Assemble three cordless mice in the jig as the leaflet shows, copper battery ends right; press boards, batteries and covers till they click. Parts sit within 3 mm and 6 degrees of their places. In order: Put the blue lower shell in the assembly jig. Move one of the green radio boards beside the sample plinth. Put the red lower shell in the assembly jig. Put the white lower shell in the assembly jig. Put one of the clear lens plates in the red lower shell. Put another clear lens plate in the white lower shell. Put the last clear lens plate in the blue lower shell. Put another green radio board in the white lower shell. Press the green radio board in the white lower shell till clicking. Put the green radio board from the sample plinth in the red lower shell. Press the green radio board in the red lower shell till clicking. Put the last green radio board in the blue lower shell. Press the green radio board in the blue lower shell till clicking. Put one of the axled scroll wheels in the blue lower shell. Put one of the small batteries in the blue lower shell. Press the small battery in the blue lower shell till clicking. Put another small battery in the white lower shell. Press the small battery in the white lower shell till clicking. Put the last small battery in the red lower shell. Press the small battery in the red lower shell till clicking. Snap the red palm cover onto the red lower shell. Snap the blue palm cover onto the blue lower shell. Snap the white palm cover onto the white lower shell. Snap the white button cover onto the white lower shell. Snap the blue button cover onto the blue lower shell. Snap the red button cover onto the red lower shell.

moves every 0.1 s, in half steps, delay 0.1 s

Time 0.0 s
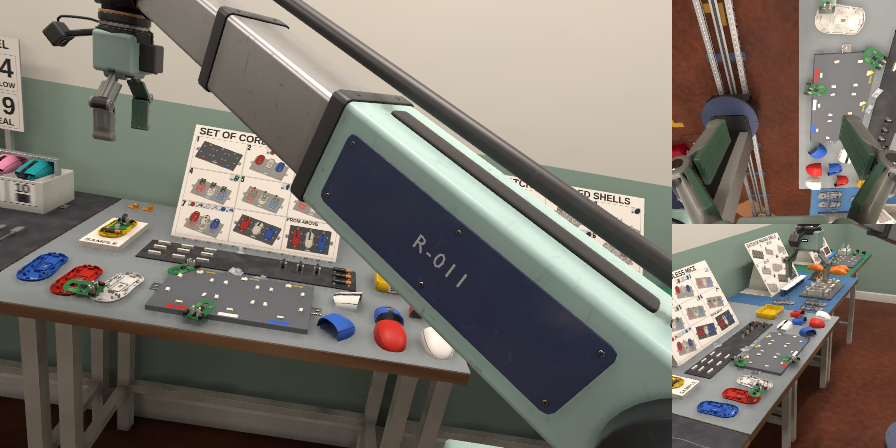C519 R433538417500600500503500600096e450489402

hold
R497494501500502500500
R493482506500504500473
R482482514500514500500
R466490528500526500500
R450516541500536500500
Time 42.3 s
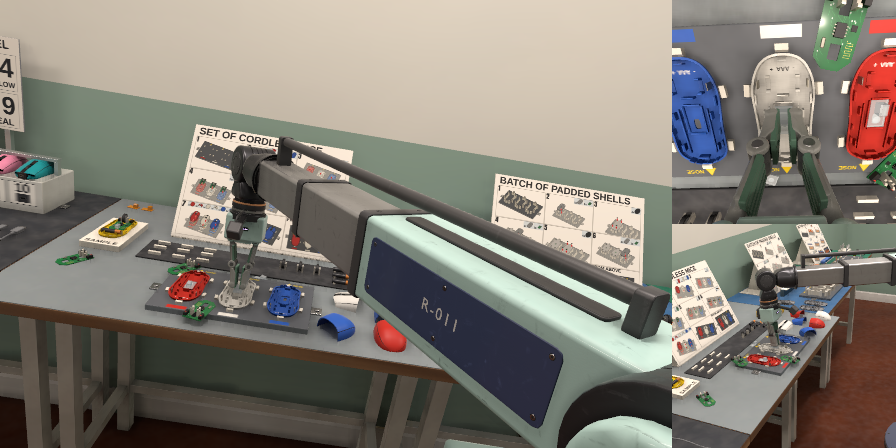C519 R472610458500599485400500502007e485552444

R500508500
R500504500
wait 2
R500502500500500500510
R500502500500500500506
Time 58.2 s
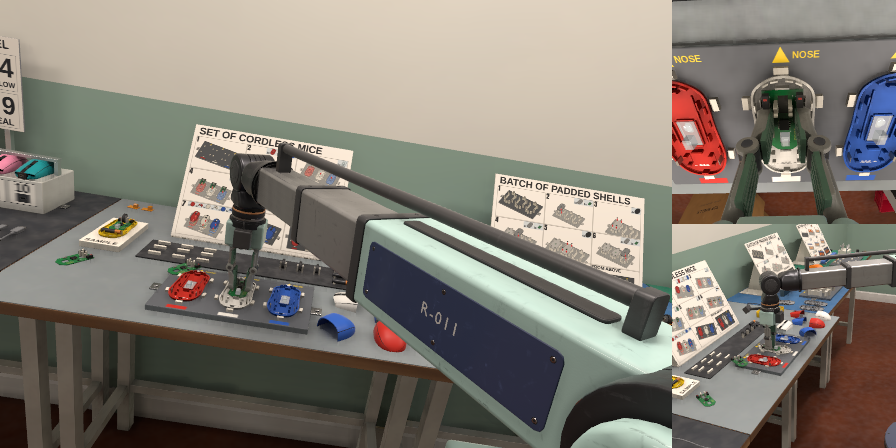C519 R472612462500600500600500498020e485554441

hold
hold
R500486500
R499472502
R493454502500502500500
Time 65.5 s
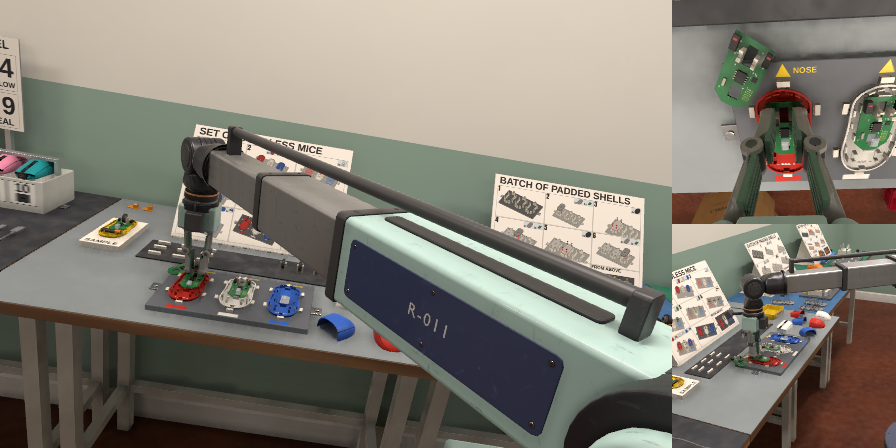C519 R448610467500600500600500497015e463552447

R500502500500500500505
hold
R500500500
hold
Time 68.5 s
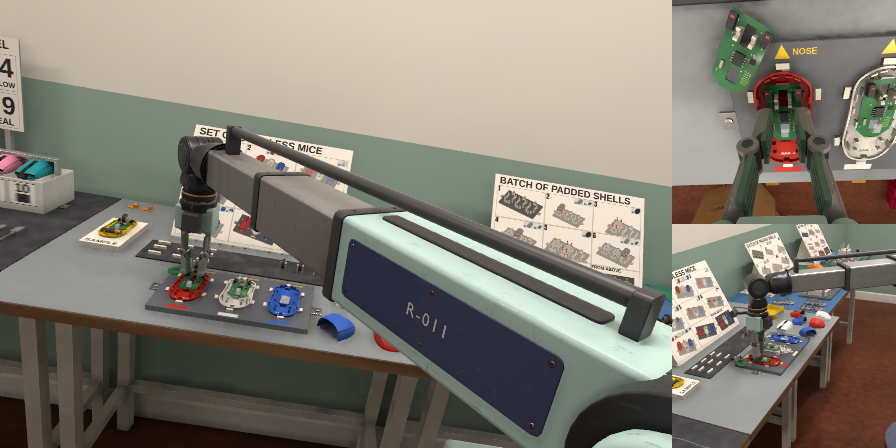C519 R448606464500600500600500495020e463548444

R478472558500554500500
R473490577500570500500
R471500581500572500500
R478504564500558500500
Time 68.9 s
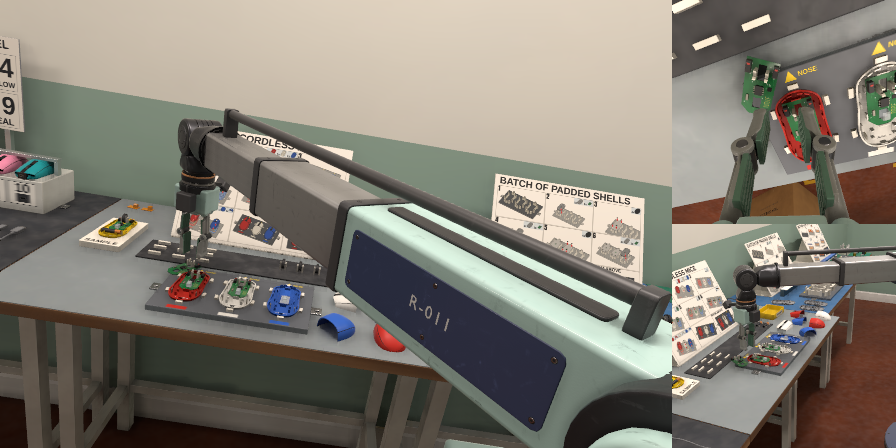C519 R444602475500600500591500459027e458545455

R486506542500538500500
R495506519
hold
R499502502500502500500
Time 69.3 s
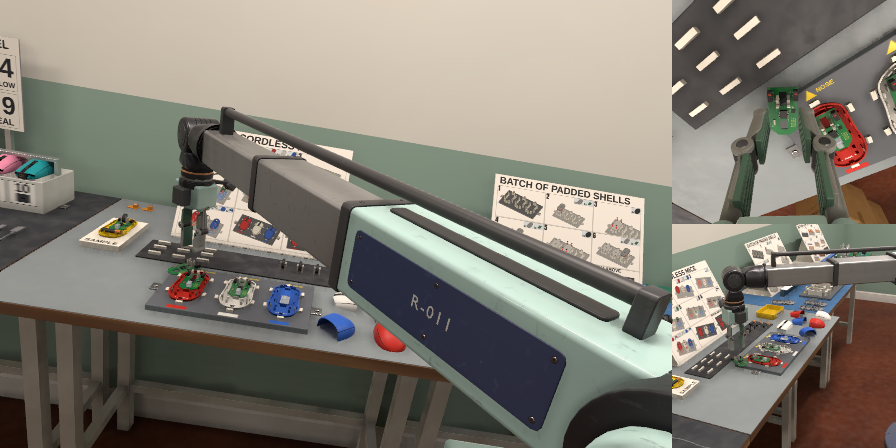C519 R442603481500600500583500445027e456546460

R500500500
hold
hold
R500508500
R500518500
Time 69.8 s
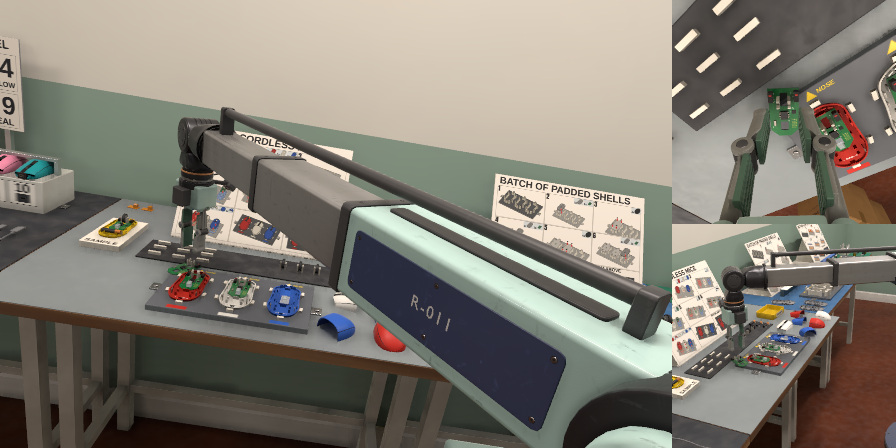C519 R442603481500600500583500444027e456546460

R499530502
R499538502
R500536500
R500530500
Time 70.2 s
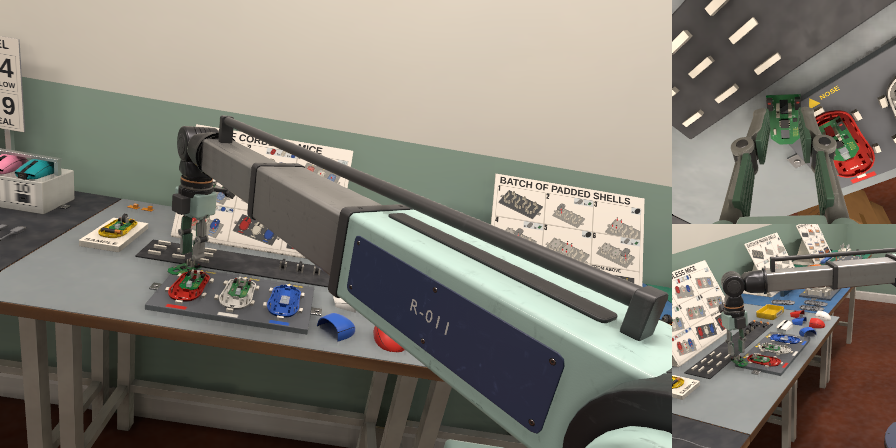C519 R442609481500600500583500444027e456551461

R500518500
R500508500500500500479
hold
hold
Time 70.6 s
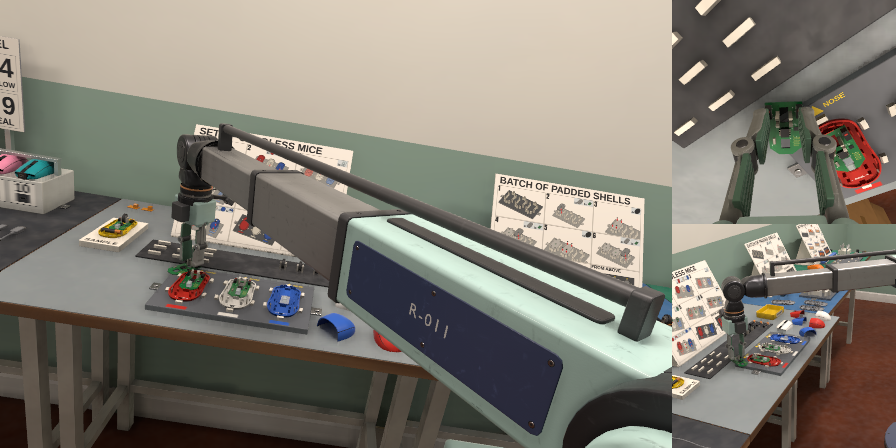C519 R442611481500600500583500444016e456553460

hold
R500498500
R500486500
R505472498500498500500
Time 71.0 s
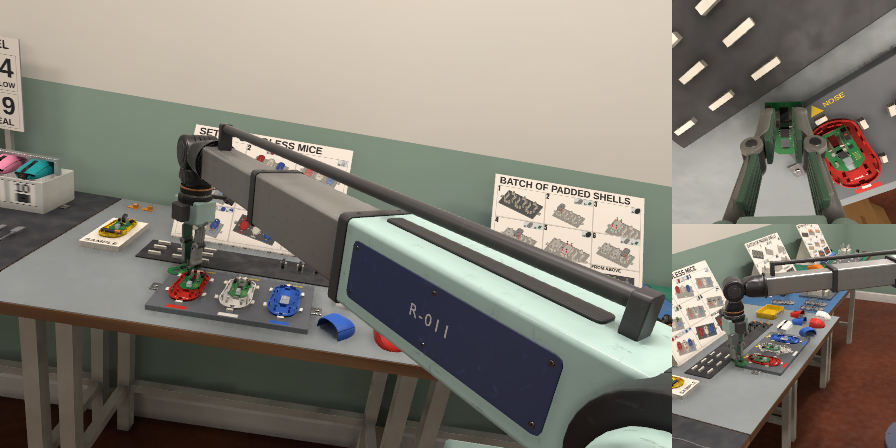C519 R442611481500600500583500444015e456553460

R522458493500494500500
R545452487500486500500
R581464479500476500500
R610480469500468500500
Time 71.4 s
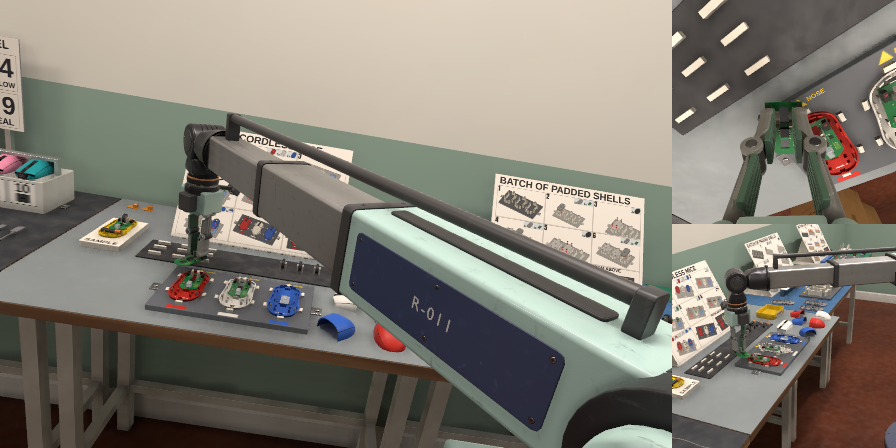C519 R449603479500600500587500451015e463546458

R631496464500462500500
R639500461500458500500
R641500462501458498500
R639500461501458498500
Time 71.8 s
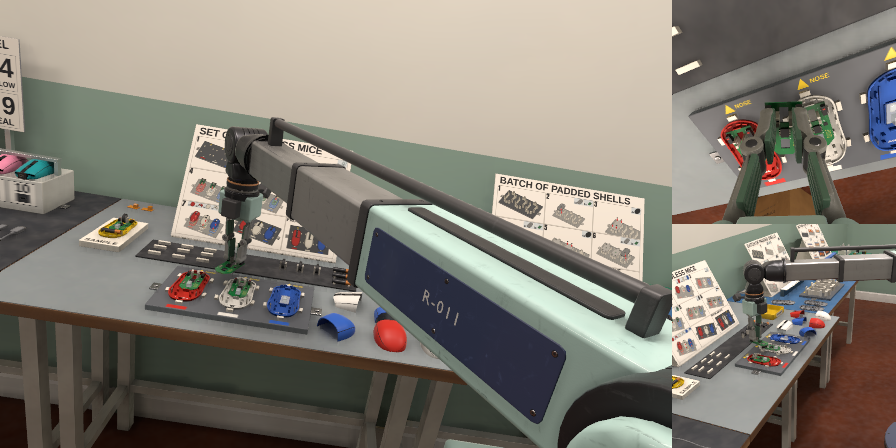C519 R472603472499600500596501473015e485546450

R629502464501460498500
R615506467498466499500
R581510477498476499500
R550512487498484499500
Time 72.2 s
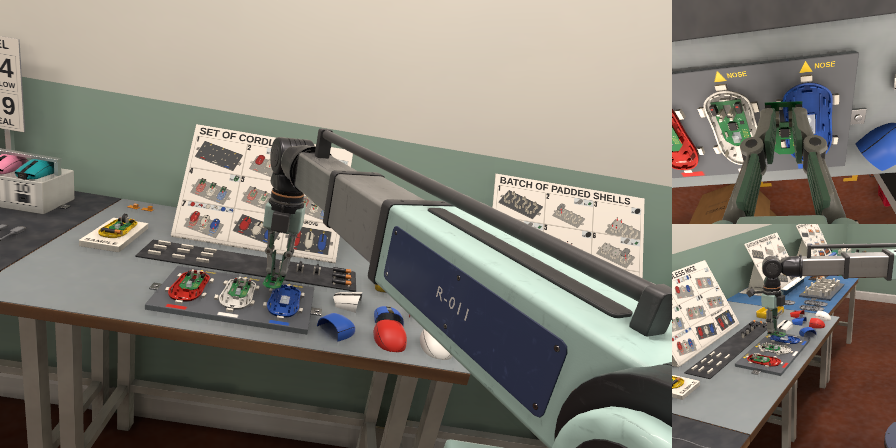C519 R493604466499600500600501494015e503546444

R523508496
hold
hold
hold
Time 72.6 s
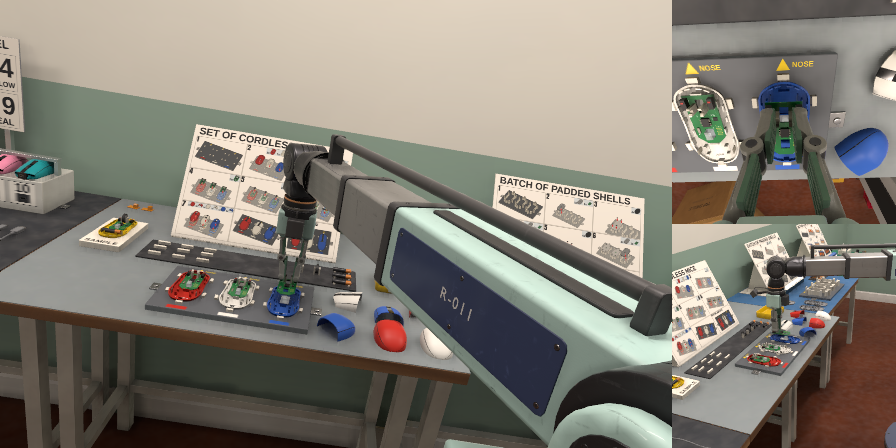C519 R496605466500600499600500498015e506547443

R500508500
R500518500
R500524500502500501500
R500524500
R500520500
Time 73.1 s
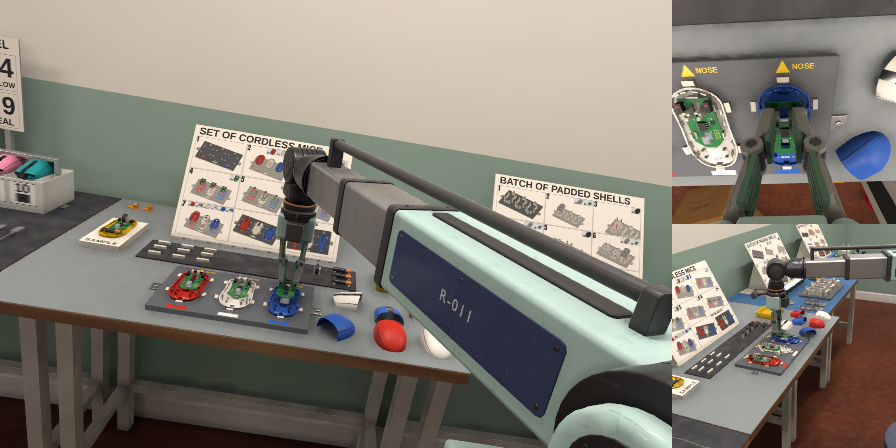C519 R496607466500600500600500498015e506549443

R500516500
hold
R500504500500500500510
R500500500500500500505
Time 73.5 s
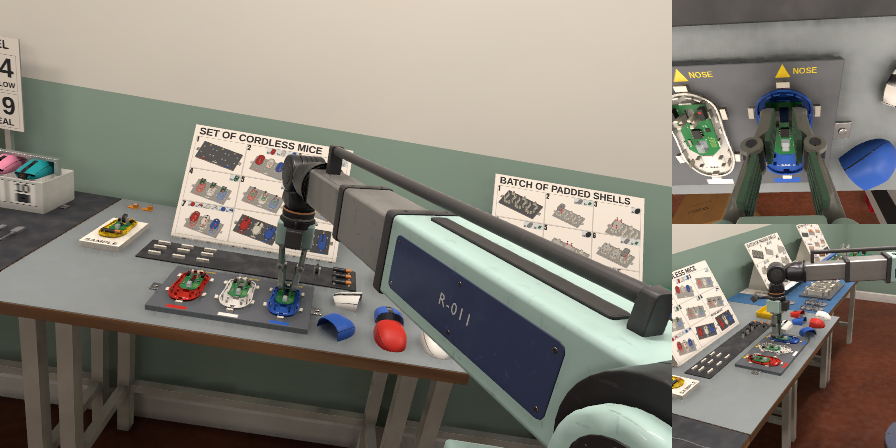C519 R496610466500600500600500498015e506552443

hold
hold
hold
R501498496
R501496492500502500500
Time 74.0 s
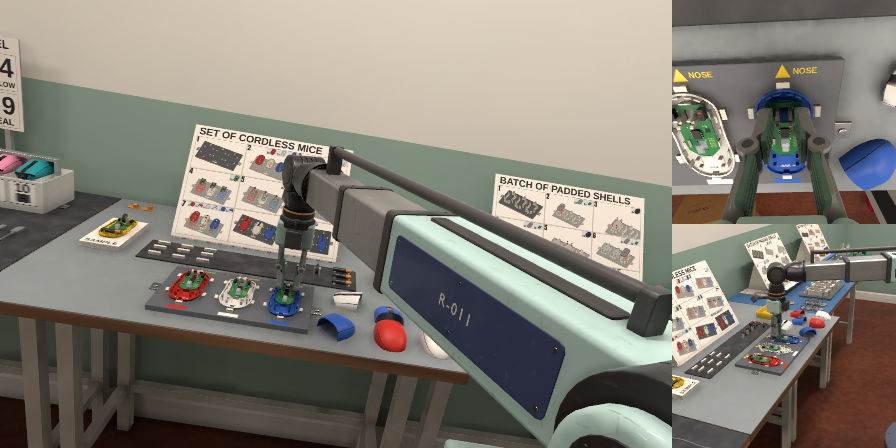C519 R496610466500600500600500498020e506552443

R500494483
R500496478
R499500480
R499504487
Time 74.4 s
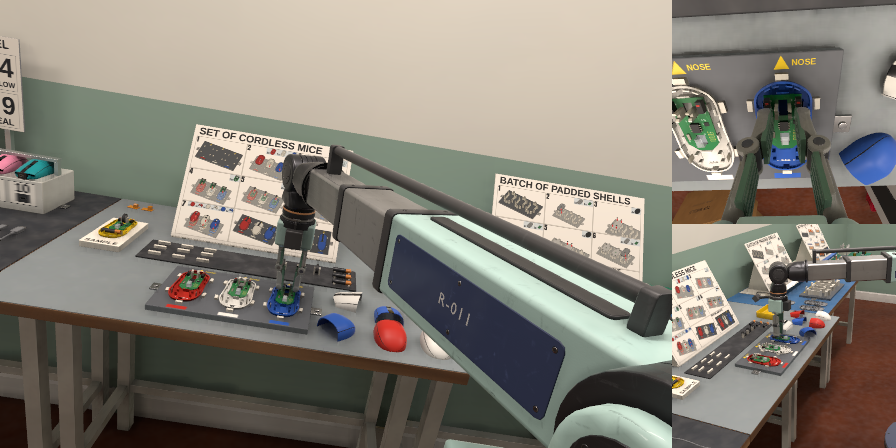C519 R496609463500600500600500497020e506551440

R498512493
R499516497
R501520498
R500520500
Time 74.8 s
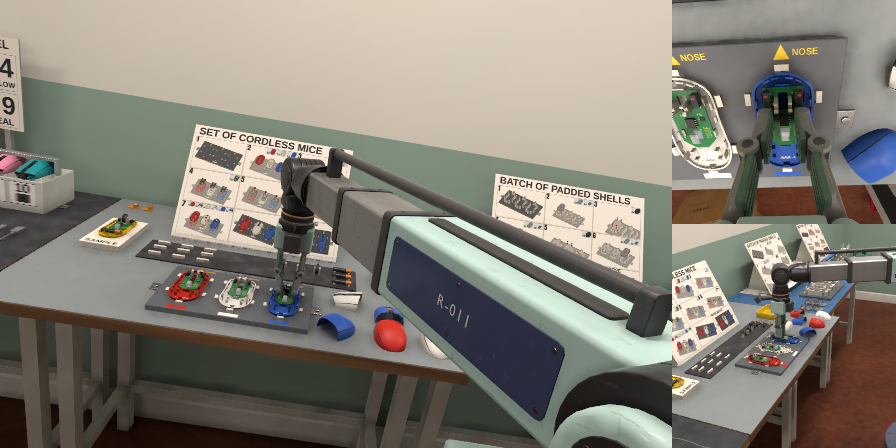C519 R496611462500600500600500497020e506553439

R500520500
R500520500
R500522500
R500518500
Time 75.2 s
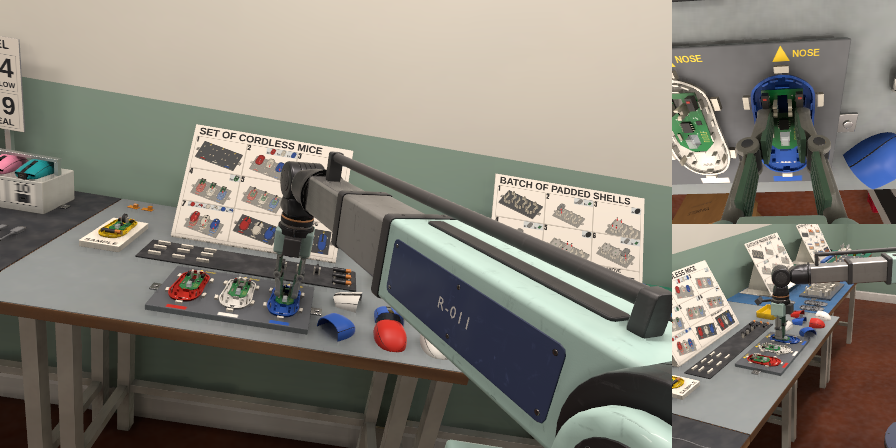C519 R496612462500600500600501497020e506554439

R500508500
R500500500
R500498500
hold
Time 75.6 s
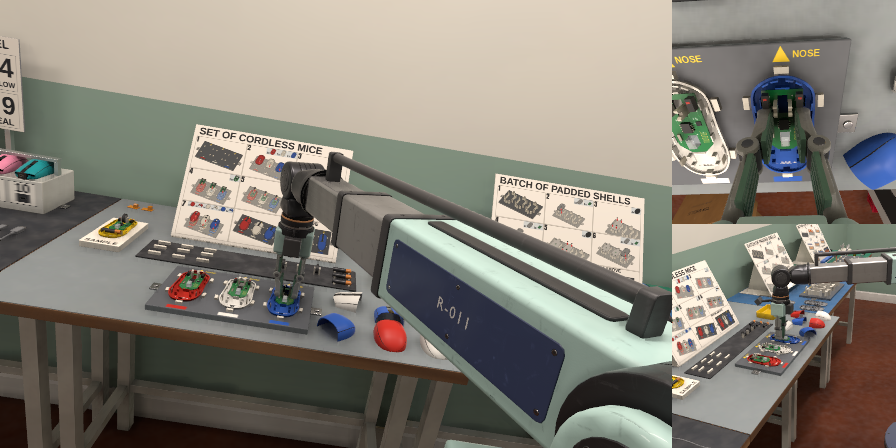C519 R496612462500600500600500497020e506554439

hold
R500486500
R502472501
R503452510
R510442523
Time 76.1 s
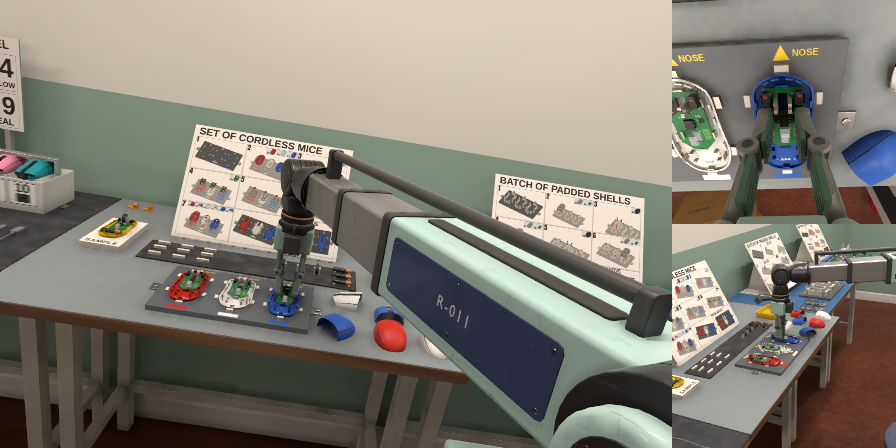C519 R496609462500600500600500497020e506550439

R522454555
R533474587
R544492615498498499500
R550500628
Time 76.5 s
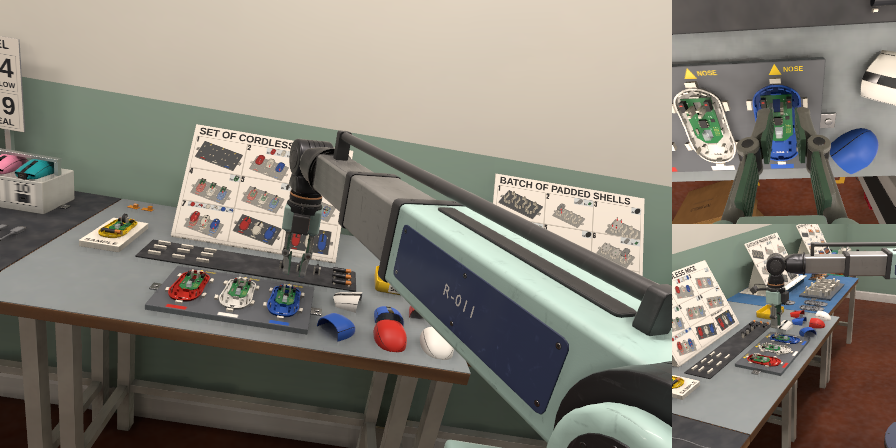C519 R500602472500600500600500497020e510545452

R550502626
R545502613
R531506580
R520508548
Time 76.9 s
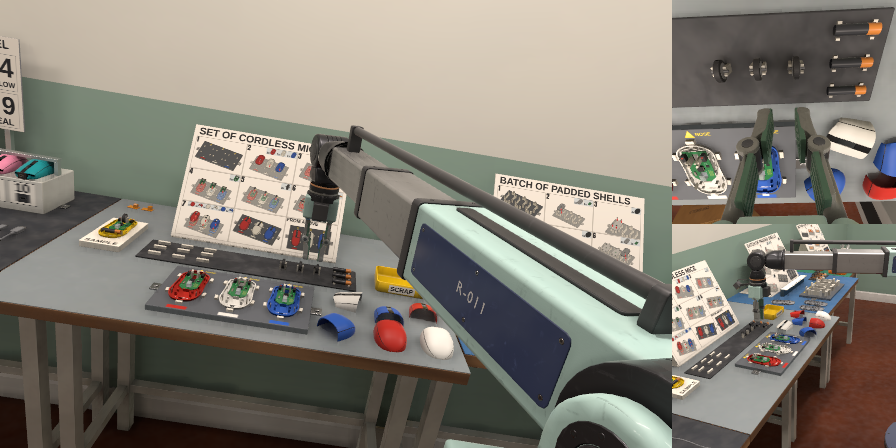C519 R508602493500600499600500498020e516545471

R509508521
hold
hold
hold
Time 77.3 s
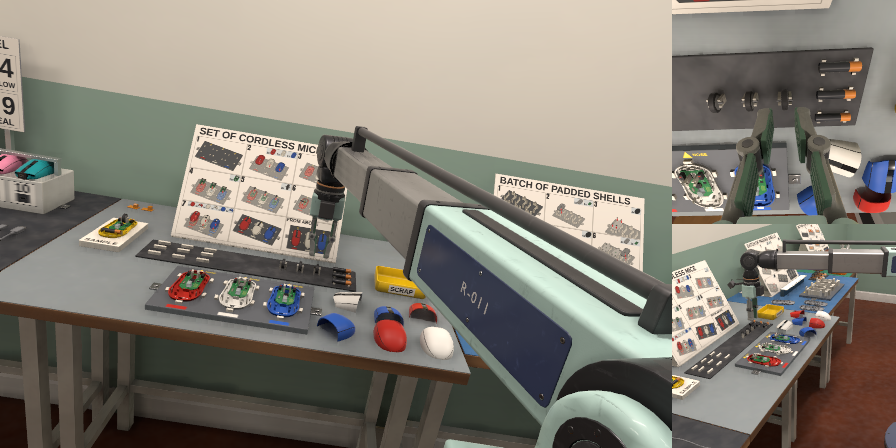C519 R510603498500600499600500498020e517546474

R499508502
R501516503
R501528503
R502536501
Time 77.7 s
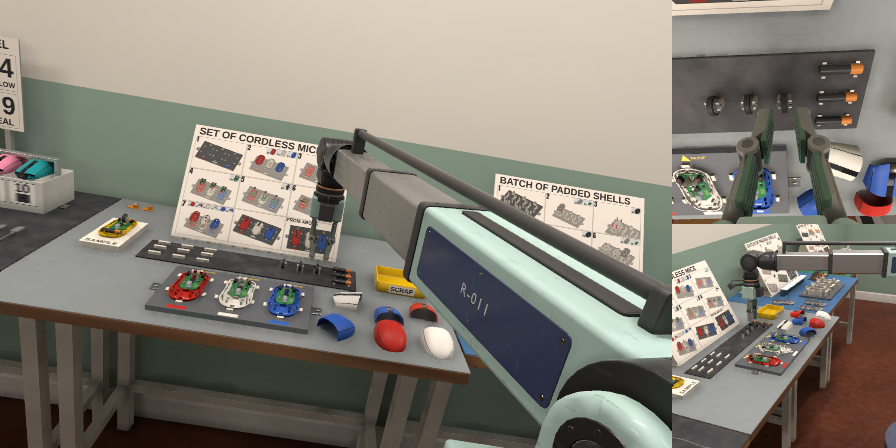C519 R510606498500600499600500498020e517548474

R500534500
R500528500
R500516500
hold
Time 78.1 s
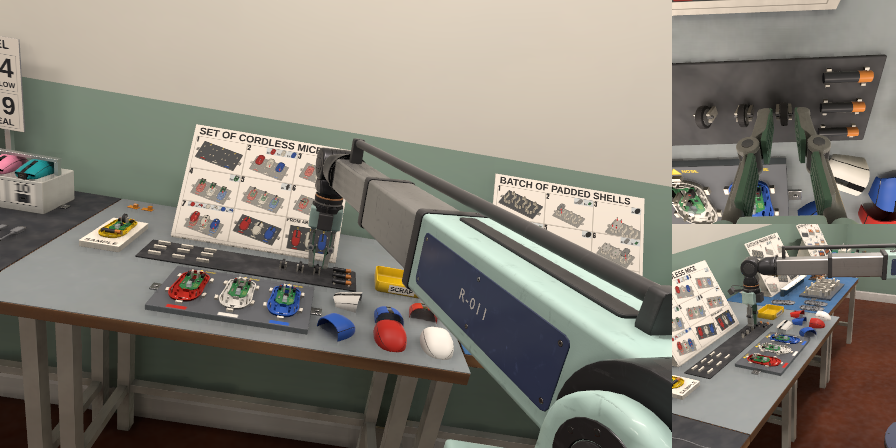C519 R511611498500600499600500498020e517553474

hold
R500500500500500500480
hold
hold
hold
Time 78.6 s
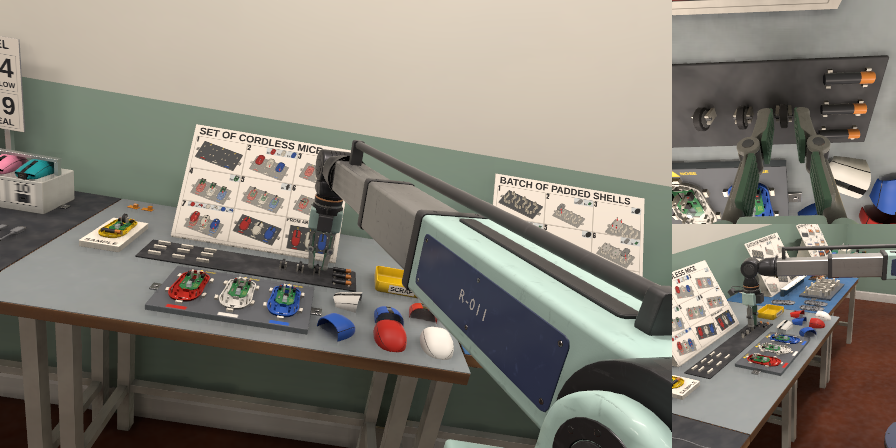C519 R510611498500600500600500498007e517553474

hold
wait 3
R500486500
R500472500
R498452495
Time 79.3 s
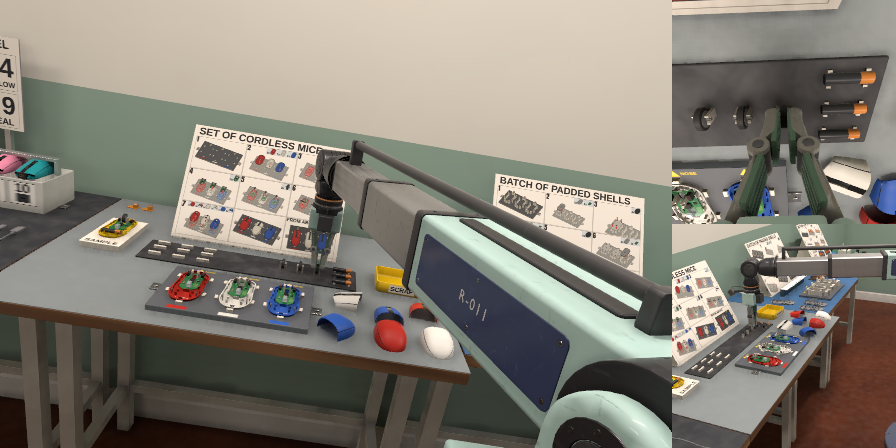C519 R511610498500600500600500498006e517551474

R494444487
R483456461
R471474431
R455492399
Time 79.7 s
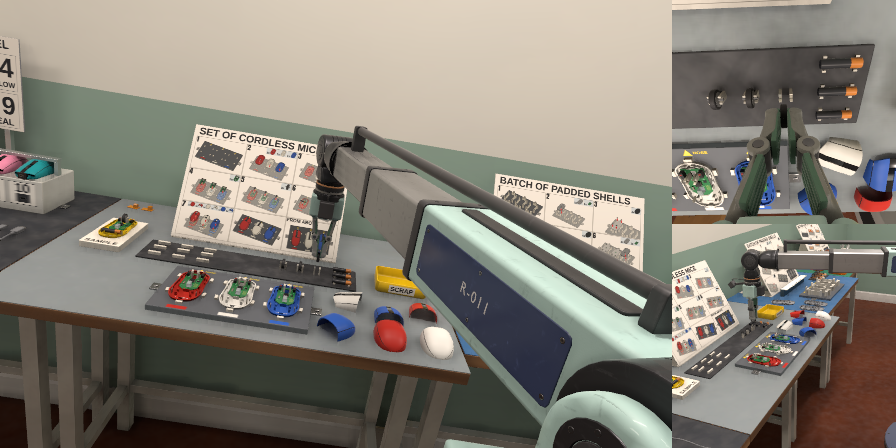C519 R509602494500600500600500498006e515544469

R447498381
R447500379500502500500
R452502390
R464504420
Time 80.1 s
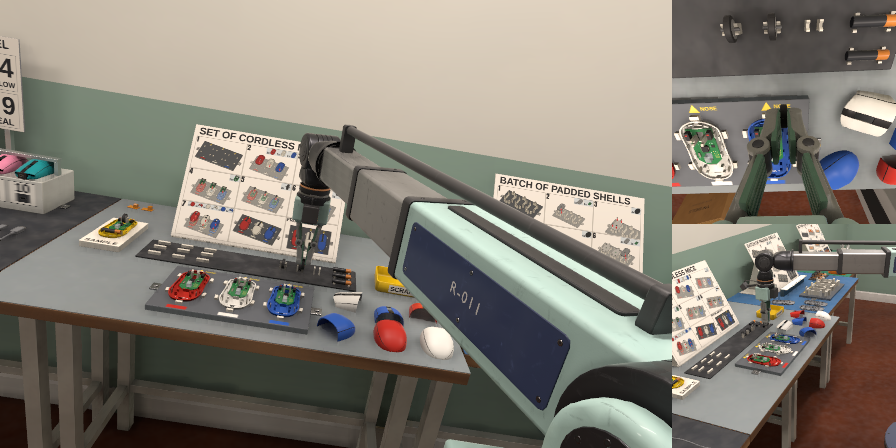C519 R500601474500600500600500497006e508544449

R478508451
R491508479
R497504492
hold
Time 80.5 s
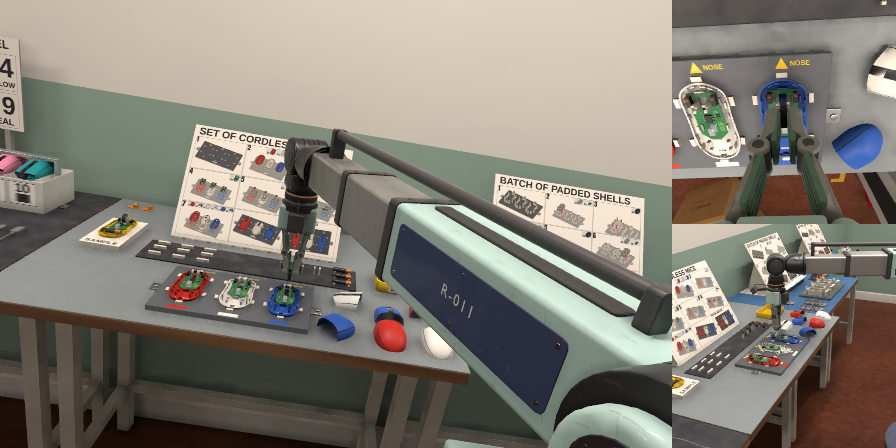C519 R496602466500600500600500497006e506545443

hold
hold
R500510500
R500520500
R499528502
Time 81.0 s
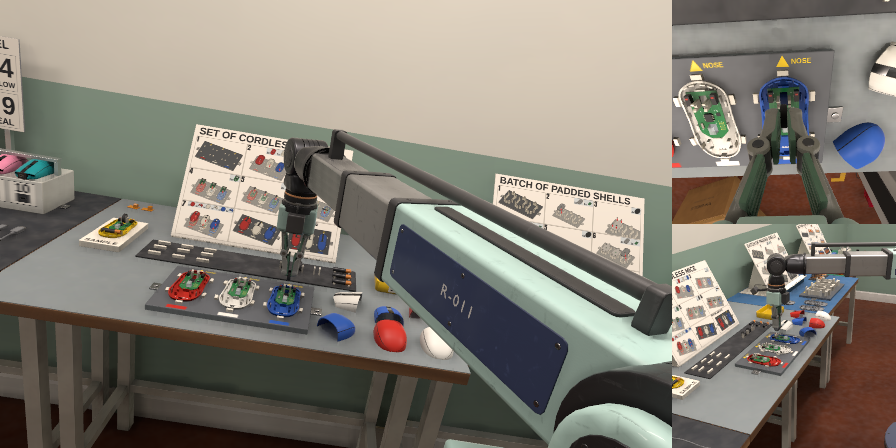C519 R496603466500600500600500497006e506546443

R499528502
R500524500
R500518500
hold
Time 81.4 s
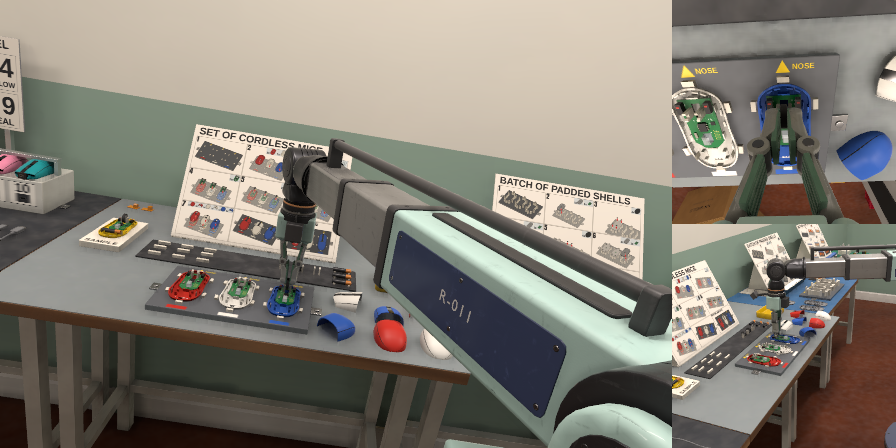C519 R496608466500600500600500497006e506550443

R500504500
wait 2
R500500500500498500510
R500500500500498500508
hold
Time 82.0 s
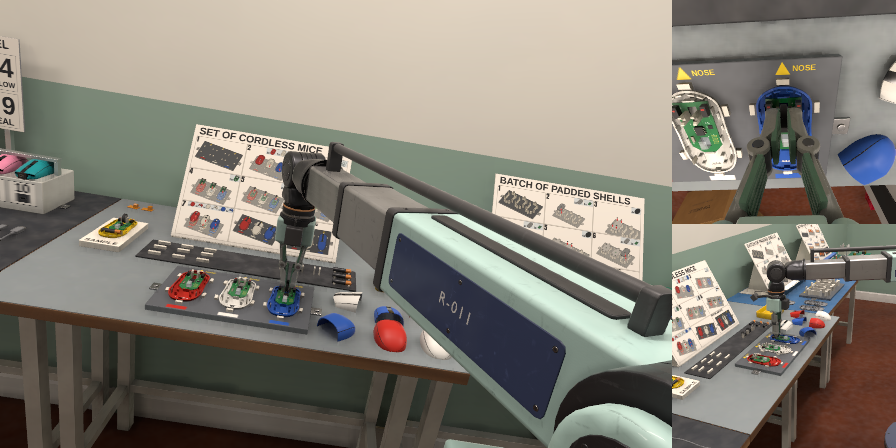C519 R496608466500600500600500497006e506551443

hold
hold
hold
R500492500
R502478501
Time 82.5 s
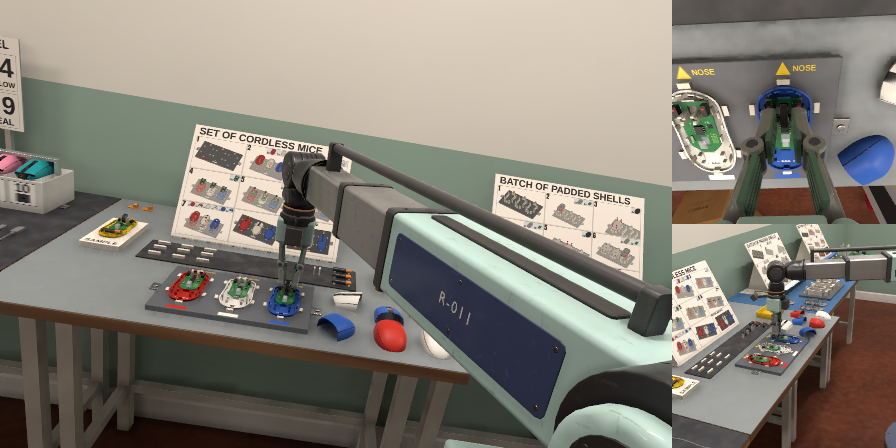C519 R496608466500600500600500498014e506550443

R503468514500500500505
R505468536
R509476572
R514486608
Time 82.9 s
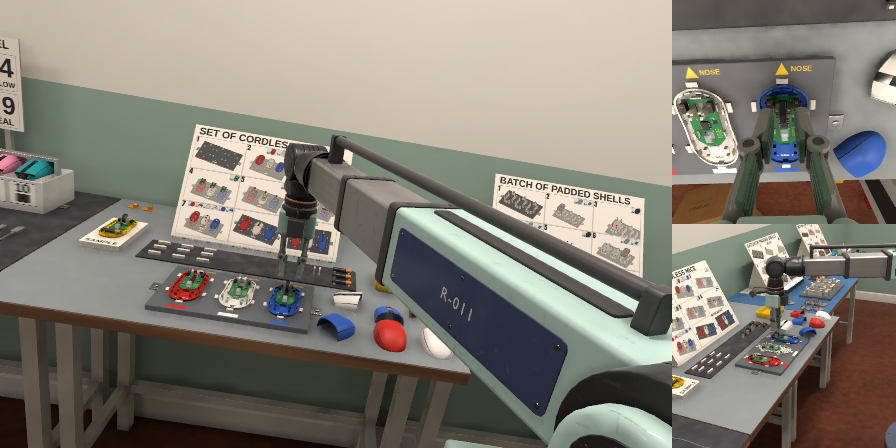C519 R497603469500600500600500498019e506546448

R517494629
R518500633
R516502611
R509506576
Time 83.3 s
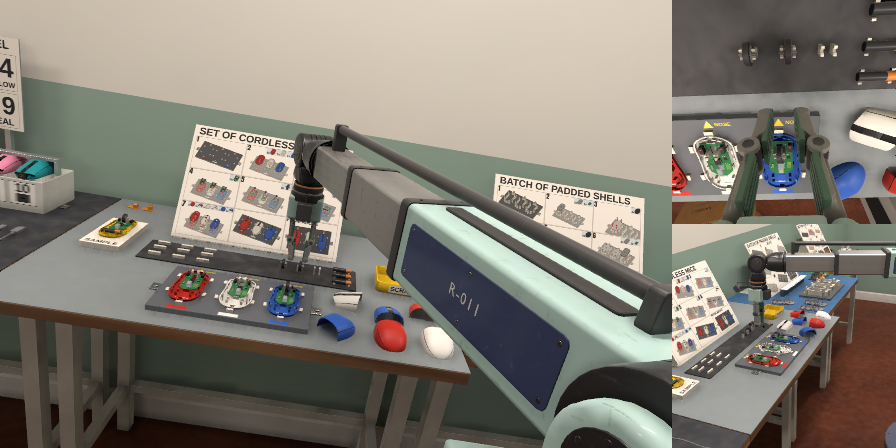C519 R500602491500600499600500498019e508545470

R506508541
hold
hold
hold
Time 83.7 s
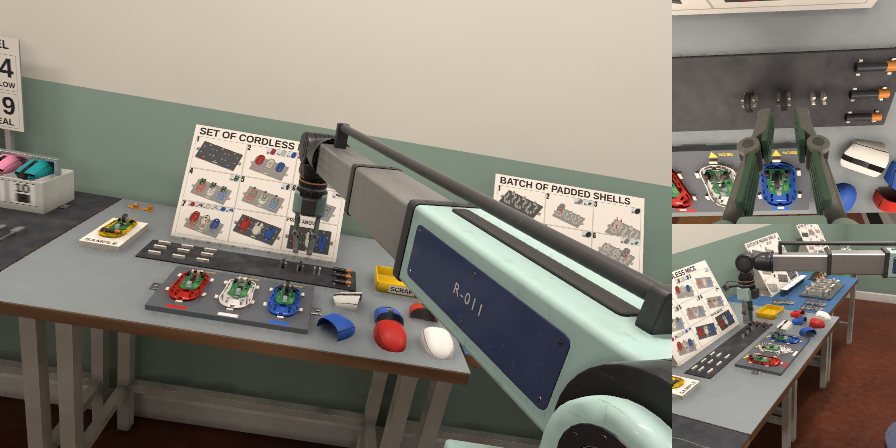C519 R501603498500600499600500498019e508546475

R500508500
R500516500
R500528500
R500534500
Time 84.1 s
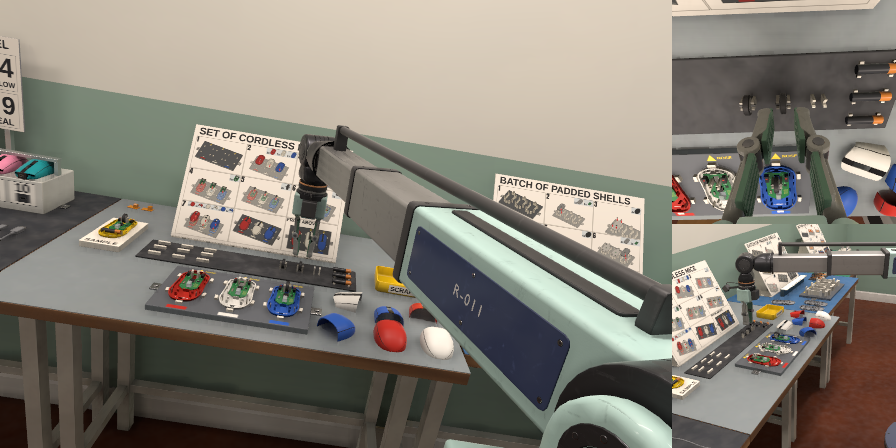C519 R501605498500600500600500498019e508547475

R500534500
R500528500
R500518500
hold
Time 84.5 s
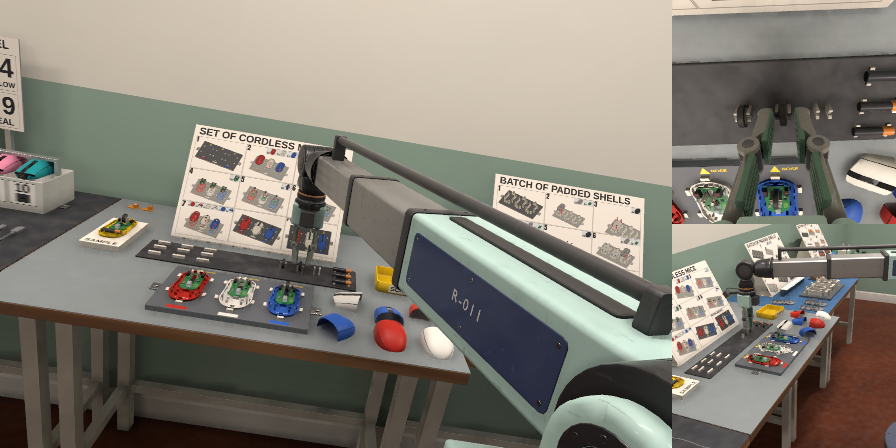C519 R501611498500600500600500498019e508553475

hold
R498500499500500500481
hold
hold
hold
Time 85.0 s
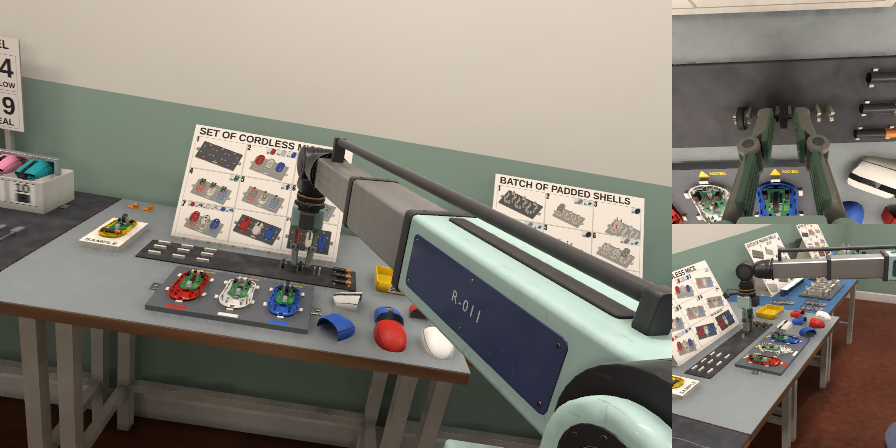C519 R500611498500600500600500498011e508553475

hold
hold
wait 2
R502488501
R500474500
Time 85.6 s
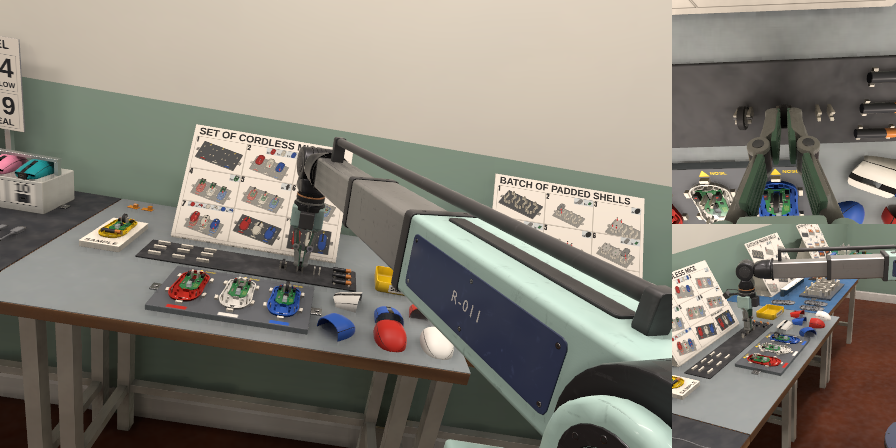C519 R500611498500600500600500498006e508553475

R499454497
R492444493
R479454477
R461472455
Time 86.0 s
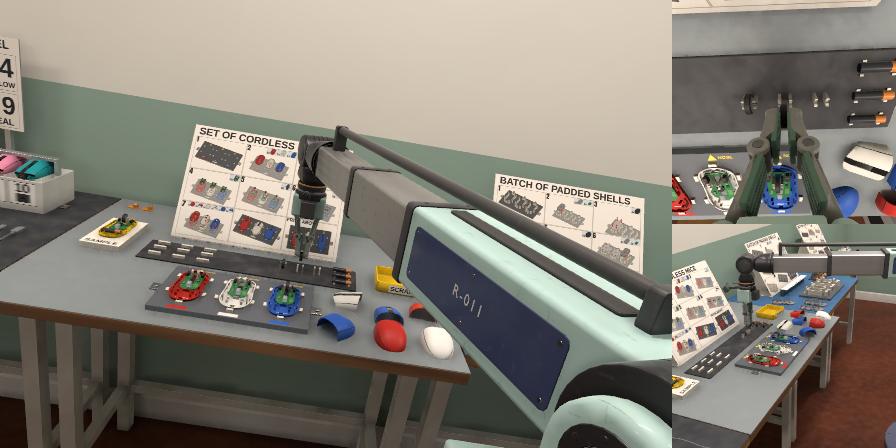C519 R499602497500600500600500498006e507545473

R439490430
R423496411
R414498401
R412500398
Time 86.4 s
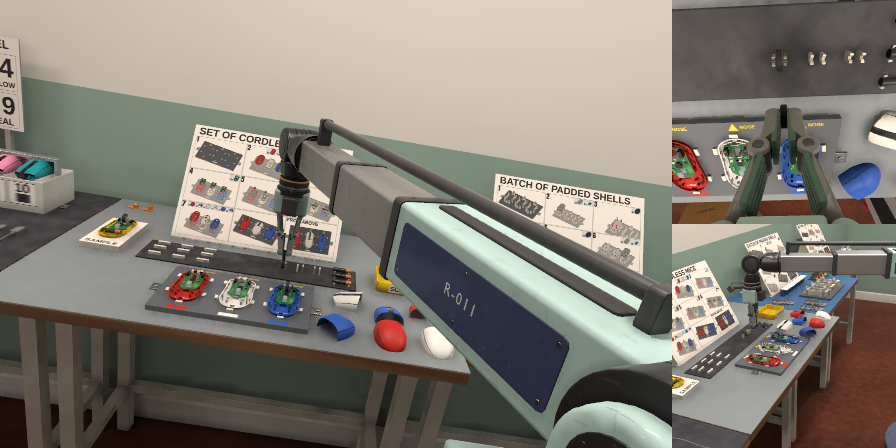C519 R487601483500600500600500498006e497544460

R418502407
R428504419
R449506442
R470508465
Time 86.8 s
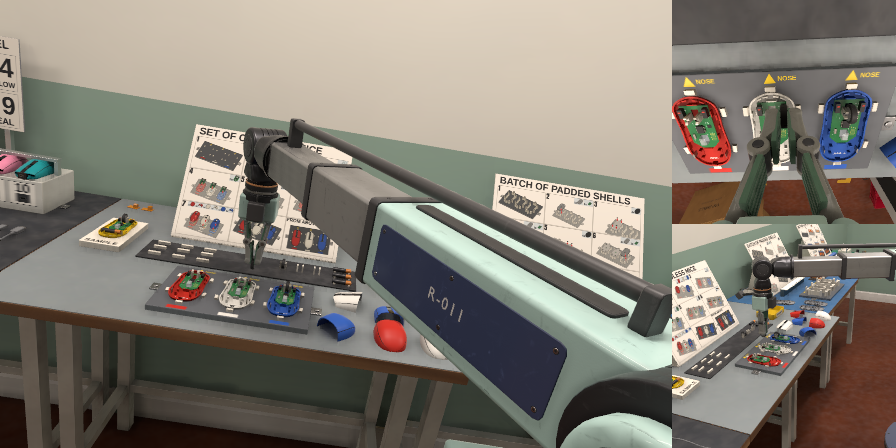C519 R474601468500600500600500498006e486545446

R487506484
hold
hold
hold
R500510500
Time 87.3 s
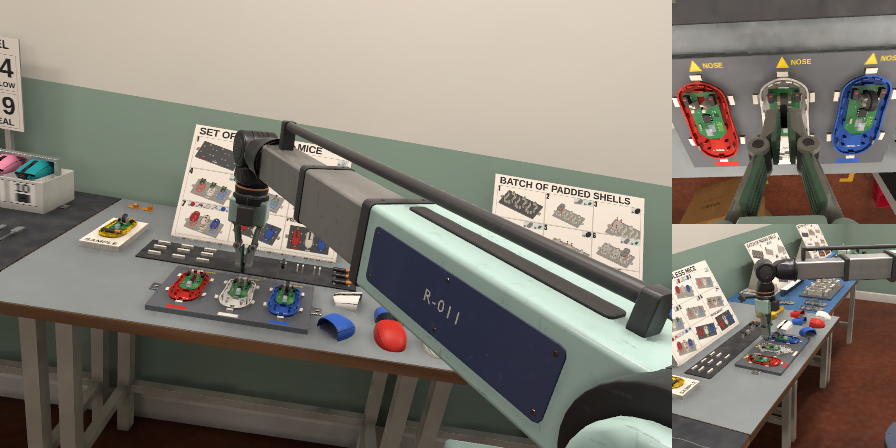C519 R472602466500600500600500498006e485545445

R500520500500498500500
R500528500
R500528500
R500524500
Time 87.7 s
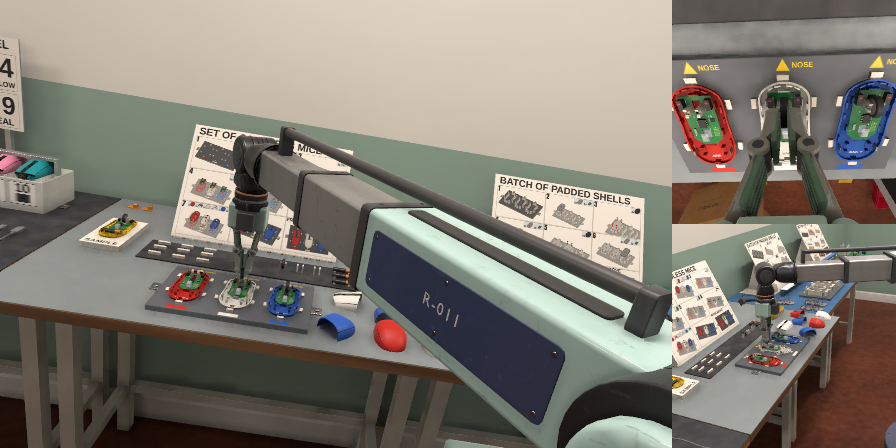C519 R472606466500600500600500499006e485549445

R500518500
hold
hold
hold
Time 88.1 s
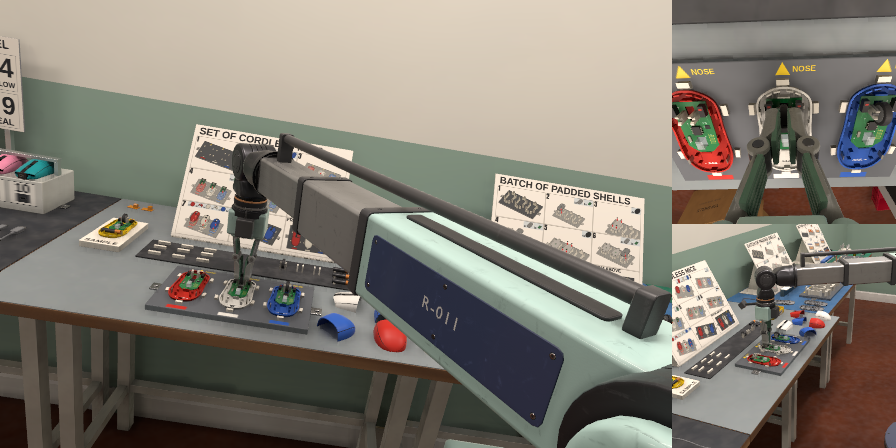C519 R472608466500600500600500499006e485551445

R500500500500500500510
R500500500500500500508
hold
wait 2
R500490500
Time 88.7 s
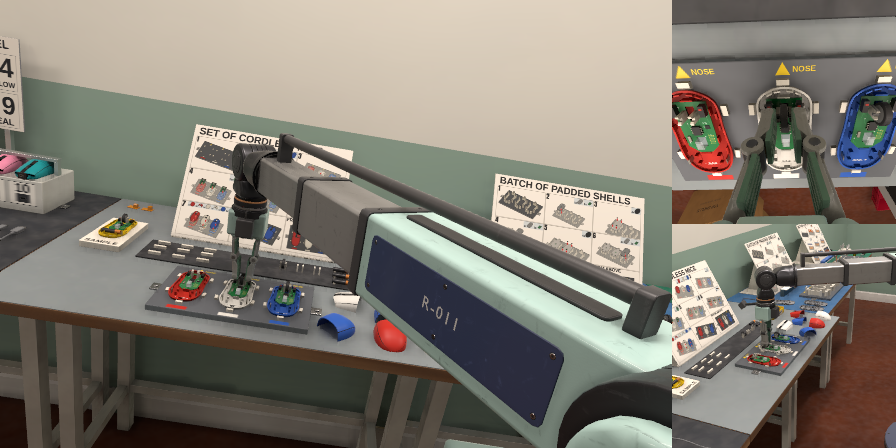C519 R472608466500600500600500499014e485551445

R502478501500500500505
R508466512
R518464531
R533474560
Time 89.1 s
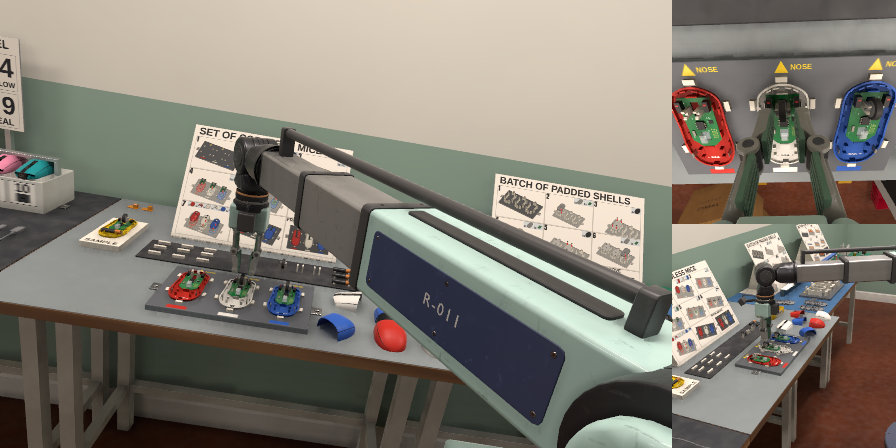C519 R474604468500600500600500499019e486547446

R545488584
R557498603
R562500613500502500500
R559500608
